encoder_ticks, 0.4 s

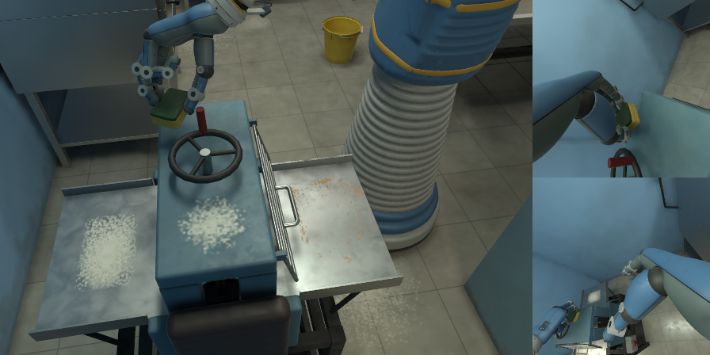R joints 142 10 11 85 50 -31 3, 830 -64 1387, -3 88 -47, 90 -18 -39, 154, tips 26 -17 196, 37 167 199, 7 168 200, -22 168 194. L joints 134 1 -19 90 -62 16 24, 869 479 1190, 30 44 -85, -89 46 -7, 53, tips 26 -34 198, 42 -112 200, 11 -113 200, -19 -65 104. Torso joints 417. Camera 778 1251 1753, -10 -66 -74, -99 16 -1
3665,2165,2176,3016,2619,1693,2081,154,26,-17,196,37,167,199,7,168,200,-22,168,194,3570,2058,1833,3074,1338,2234,2317,53,26,-34,198,42,-112,200,11,-113,200,-19,-65,104,417

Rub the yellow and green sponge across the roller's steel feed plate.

3665,2166,2177,3017,2618,1692,2081,154,26,-17,196,37,167,199,7,168,200,-22,168,194,3489,2018,1772,3062,1462,2308,2258,38,26,-38,198,41,-110,199,11,-112,199,-19,-65,104,418
